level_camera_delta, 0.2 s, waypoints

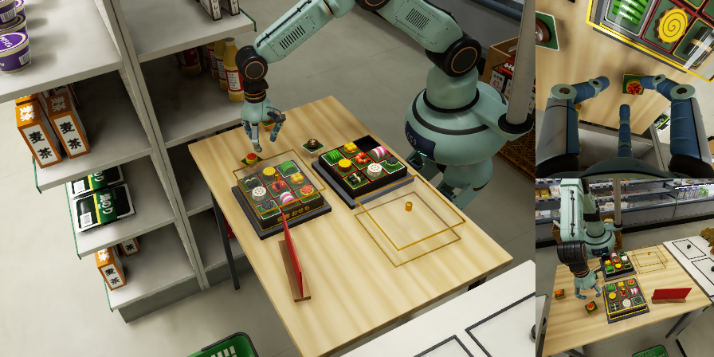R -98 822 1069, 0 100 0, -95 0 -31, 51, tips 0 -34 146, 30 17 146, -29 17 146. Base. Camera 927, -6 67 74, 100 10 0

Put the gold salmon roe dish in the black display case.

R468517503500496502501t500500500i500501500m500500500 B500500500
